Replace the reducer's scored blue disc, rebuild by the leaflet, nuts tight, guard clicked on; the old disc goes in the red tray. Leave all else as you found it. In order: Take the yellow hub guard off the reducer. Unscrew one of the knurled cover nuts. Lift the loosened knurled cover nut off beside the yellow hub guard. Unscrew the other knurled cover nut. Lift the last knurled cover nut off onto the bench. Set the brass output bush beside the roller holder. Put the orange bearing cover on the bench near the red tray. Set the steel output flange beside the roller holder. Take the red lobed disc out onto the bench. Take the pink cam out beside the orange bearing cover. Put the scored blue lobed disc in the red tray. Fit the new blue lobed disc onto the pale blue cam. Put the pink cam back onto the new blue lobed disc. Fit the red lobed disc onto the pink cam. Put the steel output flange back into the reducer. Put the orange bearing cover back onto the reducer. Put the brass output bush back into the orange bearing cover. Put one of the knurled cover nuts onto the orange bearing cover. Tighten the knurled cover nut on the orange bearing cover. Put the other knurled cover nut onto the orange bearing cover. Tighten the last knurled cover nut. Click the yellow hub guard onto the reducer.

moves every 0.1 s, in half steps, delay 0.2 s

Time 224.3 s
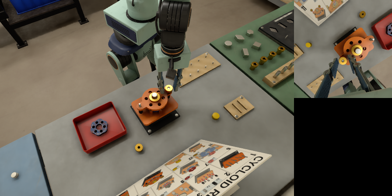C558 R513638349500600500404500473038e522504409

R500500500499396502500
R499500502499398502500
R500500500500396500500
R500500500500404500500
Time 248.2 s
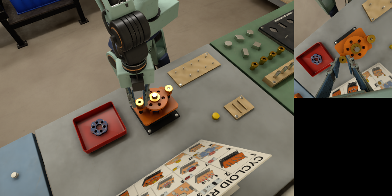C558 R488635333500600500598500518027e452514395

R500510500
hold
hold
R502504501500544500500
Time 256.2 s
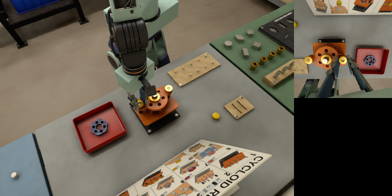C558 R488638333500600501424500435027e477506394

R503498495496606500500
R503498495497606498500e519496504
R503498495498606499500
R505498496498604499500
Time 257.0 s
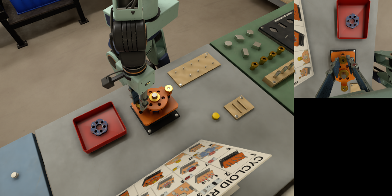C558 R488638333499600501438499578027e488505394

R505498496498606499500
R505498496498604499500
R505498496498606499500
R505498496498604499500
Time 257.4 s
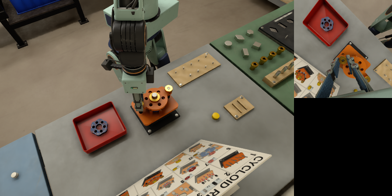C558 R488638333500600501523499597027e494505393

R505498496498604499500
R505498496497606501500e520500502
R505498496497596501500
R505498496497558498500
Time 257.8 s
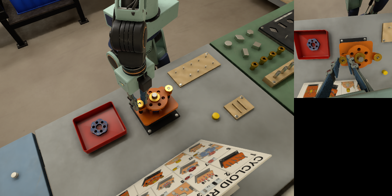C558 R487638333500600501580499559027e498505393

R505498496498522499500
hold
hold
R505498496498492499511
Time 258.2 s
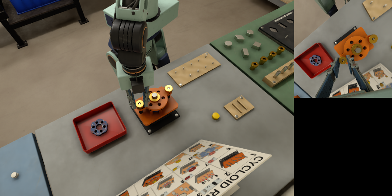C558 R487638333500600501599500517027e501505393

R505498496498478499500
R503500499500444500500
R500500500500412500500
R498500499499398502500
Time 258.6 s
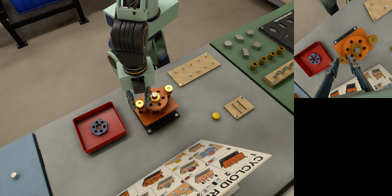C558 R488638332500600500596500530038e499505393

R500500500499396502500
R502500501500396500500
R500500500502398501500
R498500499502394501500
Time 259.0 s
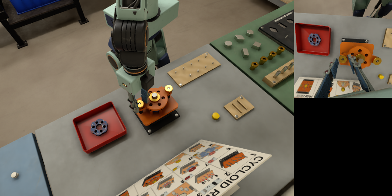C558 R488638332499600500556501583038e496505394

R500500500500396500500e469500501
R499500502500398500500
R497500501500396500500
R500500500502396501500
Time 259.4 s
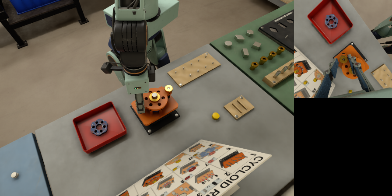C558 R488638332500600500480500598038e491504394

R500500500501396503500
R500500500500396500500
R500500500500396500500e469502501
R500500500502396501500
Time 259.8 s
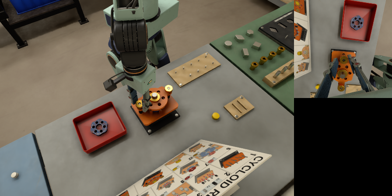C558 R488638332499600500411500545039e485505394

R500500500502396501500
R500500500500396500500
R500500500500396500500
R499502502502398501500
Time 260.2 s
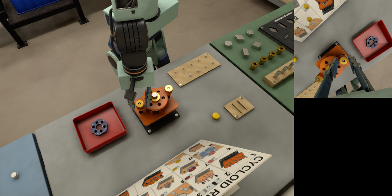C558 R488638332500600500406500467038e479505394

R500502500501396503500e468508500
R500500500500396500500
R500500500500396500500
R500500500502396501500
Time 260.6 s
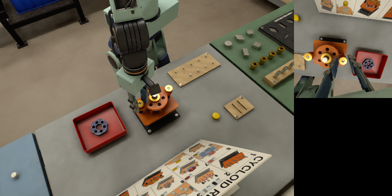C558 R488638332499600500458500409038e472507394

R500502500502398501500
R500500500500398500500
R499500502500402500500
R500500500500440500500
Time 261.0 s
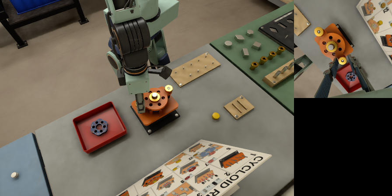C558 R488638332500600500525500403039e467508394

R500502500500480500500
hold
R500500500
R500500500500502500462
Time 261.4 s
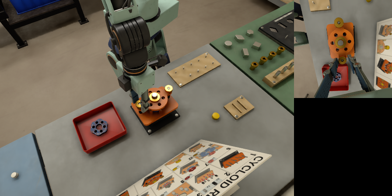C558 R488638332500600500567500426038e463510394

R500500500500508500500
R500500500500522500500
R503498499500554500500e513496501
R504498498498588499500
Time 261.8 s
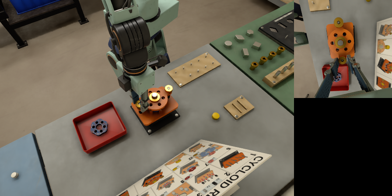C558 R488638333500600500565500424029e463509394

R504498498498604499500
R504498498498606499500
R504498498498604499500
R505498496498606499500
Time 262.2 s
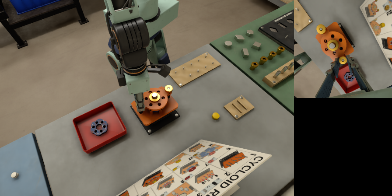C558 R488638333499600501513501401027e468508394

R505498496498606499500
R505498496497604498500
R505498496496604500500
R505498496497606501500e522494501
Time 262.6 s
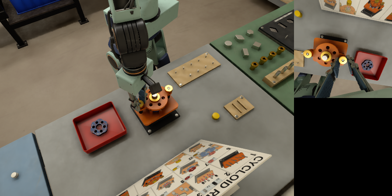C558 R488638333500600501438501422027e476506394

R503498495498606499500
R503498495498604499500
R503498495497606501500
R503498495496604500500
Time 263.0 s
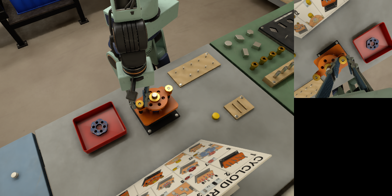C558 R488639333500600501401500490027e481505394

R503498495497606498500
R503498495498608499500
R503498495498606499500
R503498495498604499500
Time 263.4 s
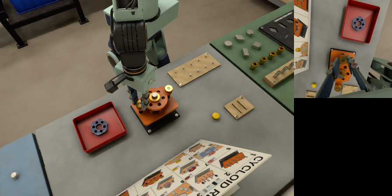C558 R488639333500600501423499564027e486505394

R503498495498606499500
R503498495497606501500e517498503
R503498495497606501500
R503498495497606498500
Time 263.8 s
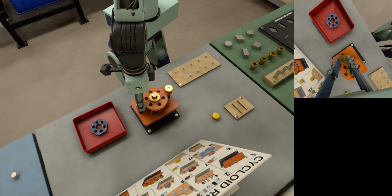C558 R488639333500600501492499600027e492505393

R505498496497606498500
R505498496498604499500
R505498496498606499500
R505498496497598501500
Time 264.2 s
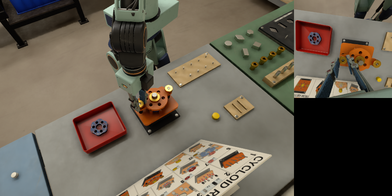C558 R488639333500600501567499574027e496505393

R505498496497560501500
hold
hold
hold
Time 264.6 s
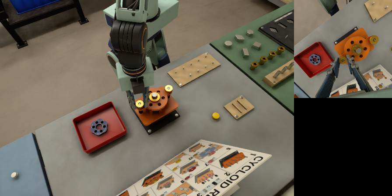C558 R487639333500600501598500518027e501506393

R505498496498492499511
R505498496498478499500
R505498496499446502500
R500498500499414502500
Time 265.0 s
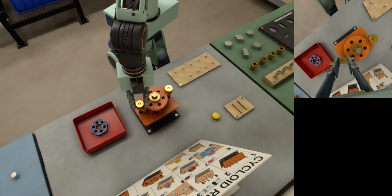C558 R487639333500600501598500519028e501506393

R499498502500400500500
R499500502500396500500e468496503
R500500500500394500500
R498500499502394501500
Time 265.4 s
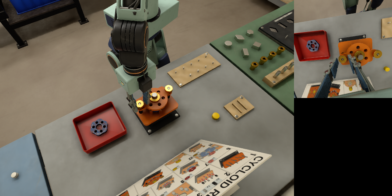C558 R488638332500600500572500569038e498505394

R500500500501398503500
R500500500499396502500
R499500502500394500500
R499500502502396501500e470500499
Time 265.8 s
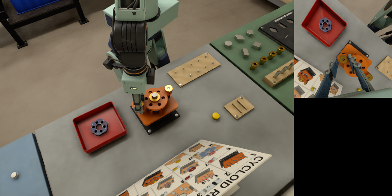C558 R488638332499600500490500600038e491505394

R500500500502396501500
R498500499500396500500
R500500500500396500500
R500500500502396501500
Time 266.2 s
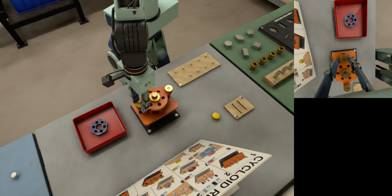C558 R488638333499600500428499570038e487504394

R500500500502396501500
R500500500500398500500
R500500500500396500500e469504501
R500500500502396501500
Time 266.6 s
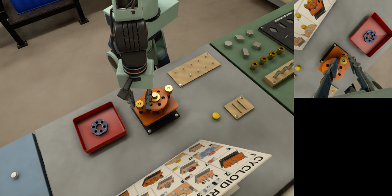C558 R488638332500600500400500496038e482505394

R498500499501396503500
R500500500500398500500
R501500503500396500500
R500500500502396501500e466508499
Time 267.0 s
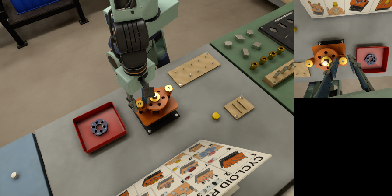C558 R488638332499600500432500426038e476506394

R500500500502394501500
R498502499500396500500
R500502500500396500500
R502500501502404501500
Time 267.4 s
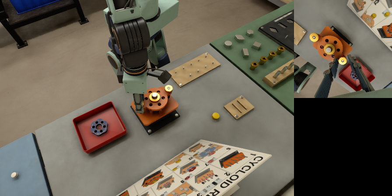C558 R488638332500600500506500400038e469508394

R500500500500442500500
R500500500500480500500
hold
hold
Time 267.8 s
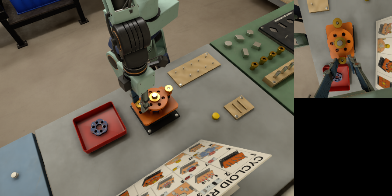C558 R488638332500600500566500425038e463509393

R500500500500510500462
R500500500500522500500e501500503
R500500500498554499500
R501500498498588499500
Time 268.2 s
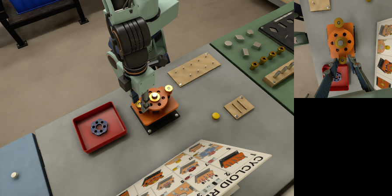C558 R488638332500600500565501424038e464509393

R502500497498604499500
R502500497498604499500
R502500497498604499500
R502500497498606499500
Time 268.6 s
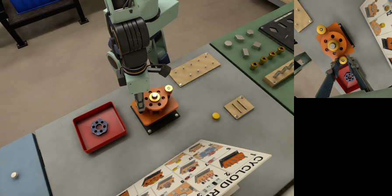C558 R488638333500600500513501401028e469508394

R502500497498606499500
R502498497497606501500
R502498497497604501500e523494500
R502498497498606499500
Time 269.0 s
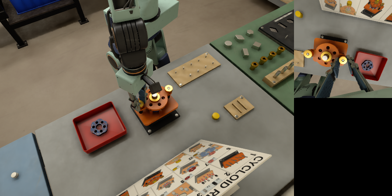C558 R488638333500600501438501422027e476506394

R502498497498606499500
R504498498498606499500
R505498496498606499500
R505498496498604499500
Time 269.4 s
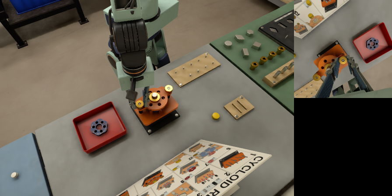C558 R488638333500600501400500500027e482505394

R505498496498604499500
R505498496498604499500
R505498496497606498500
R505498496497604498500e519498504
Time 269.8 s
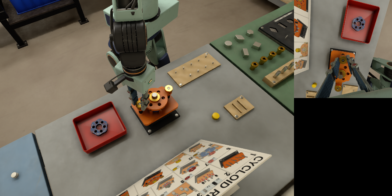C558 R488639333500600501423499564027e487505393

R505498496498606499500
R505498496498606499500
R505498496497606501500
R505498496497606501500
